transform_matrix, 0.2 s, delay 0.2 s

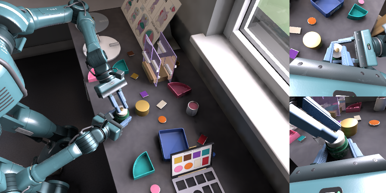R 458 68 770, 50 79 -36, 84 -54 0, 57. L 458 68 823, 44 -51 -74, -75 -66 0, 23. Base. Camera 510 -493 1631, 4 61 -79, 100 1 5
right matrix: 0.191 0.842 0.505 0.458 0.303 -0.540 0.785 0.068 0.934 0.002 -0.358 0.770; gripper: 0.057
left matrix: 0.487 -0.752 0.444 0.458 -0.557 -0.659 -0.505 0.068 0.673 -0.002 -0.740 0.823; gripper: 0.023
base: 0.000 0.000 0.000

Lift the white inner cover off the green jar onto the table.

right matrix: 0.193 0.842 0.504 0.458 0.303 -0.540 0.785 0.068 0.933 0.001 -0.359 0.770; gripper: 0.048
left matrix: 0.487 -0.752 0.445 0.458 -0.557 -0.659 -0.505 0.068 0.673 -0.002 -0.740 0.822; gripper: 0.000
